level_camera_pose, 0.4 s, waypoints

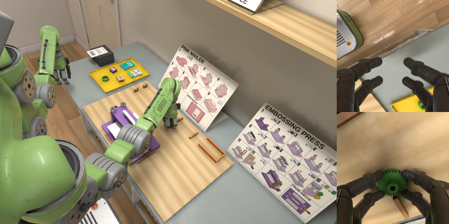R 81 869 702, 6 100 2, -25 0 97, 27, tips 19 -21 145, 18 21 145, -18 21 145, -18 -21 145. L -483 781 889, 0 100 -1, -15 1 99, 34, tips 19 25 147, 18 -25 147, -18 -25 147, -18 25 146. Base. Camera 895, 7 74 67, 100 -9 0
R520717426506600502475500597027t500500500i500500500m500500500r500500500 L379695472500600499485501599034t500500500i500500500m500500500r500500500 B500500500

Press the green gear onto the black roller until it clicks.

R520717426506600502475500597011t499528487i500461478m500462479r500540478 L379695472500600500484500599034
